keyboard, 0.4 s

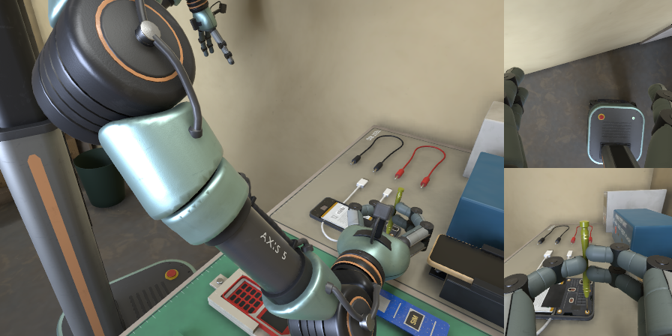R 225 319 412, 60 0 80, 80 -2 -60, 0, tips 0 -10 130, 12 6 131, -12 6 131. L -105 238 1104, 31 93 21, 55 0 -84, 126, tips 0 75 145, 12 -74 147, -12 -74 147. Base. Camera 398, 0 51 86, 100 0 0

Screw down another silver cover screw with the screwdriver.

R> s2 e18
